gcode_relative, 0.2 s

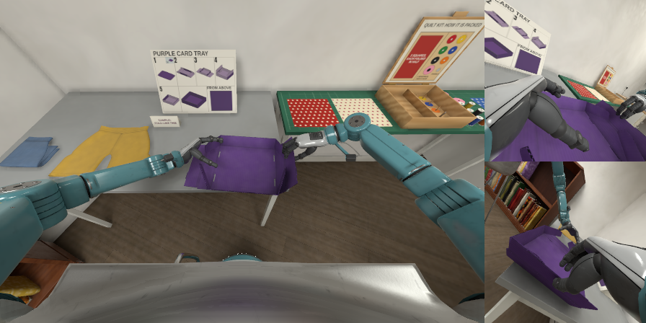R 494 -189 104, 3 34 -94, 7 94 34, 27, tips 15 26 124, 21 67 125, 4 67 125. L 517 96 103, -8 -96 -28, -99 10 -8, 96, tips 16 12 123, 21 -106 124, 4 -106 125. Base. Head 0 55. Camera 124 0 600, 57 0 -82, 0 -100 0

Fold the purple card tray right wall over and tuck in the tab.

T1 G91 G1 X0.0 Y0.0 Z0.0 A0.0 B0.0 C0.0 S26.6
T2 G91 G1 X2.3 Y19.9 Z-1.3
